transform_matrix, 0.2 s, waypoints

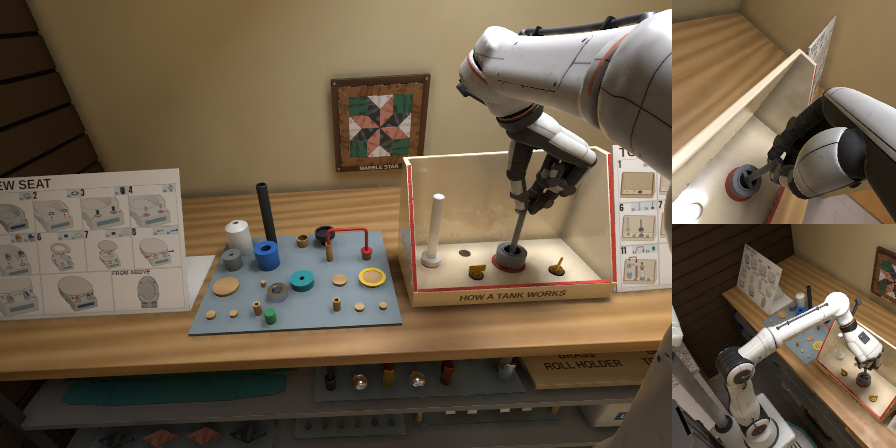R 550 -151 190, 1 0 -100, 14 -99 0, 0, tips 19 55 177, 34 79 179, 9 73 176, -14 61 79, -31 59 72. Base. Camera -14 215 531, 84 1 -54, -2 -100 -5
matrix: 0.991 0.136 0.010 0.550 0.136 -0.991 0.001 -0.151 0.010 0.001 -1.000 0.190; gripper: 0.000; thumb: 0.019 0.055 0.177; index: 0.034 0.079 0.179; middle: 0.009 0.073 0.176; ring: -0.014 0.061 0.079; little: -0.031 0.059 0.072
base: 0.000 0.000 0.000

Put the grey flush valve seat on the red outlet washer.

matrix: 0.996 -0.090 -0.010 0.550 -0.091 -0.996 -0.006 -0.150 -0.009 0.007 -1.000 0.189; thumb: 0.019 0.054 0.177; index: 0.034 0.080 0.179; middle: 0.009 0.074 0.176; ring: -0.014 0.061 0.080; little: -0.030 0.059 0.072
